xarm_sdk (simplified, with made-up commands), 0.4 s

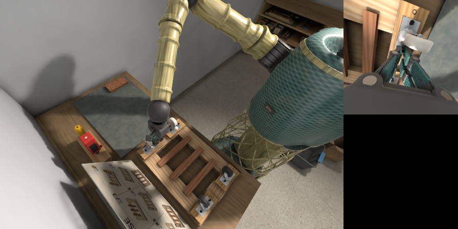R 714 -80 935, 1 1 -100, 42 -91 0, 8. Base. Camera 821 259 1652, -25 -52 -81, -94 33 8
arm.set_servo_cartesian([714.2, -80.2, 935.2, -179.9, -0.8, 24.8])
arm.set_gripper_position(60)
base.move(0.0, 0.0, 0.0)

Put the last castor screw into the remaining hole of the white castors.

arm.set_servo_cartesian([713.8, -80.4, 932.6, -179.9, -0.8, 24.8])
arm.set_gripper_position(153)
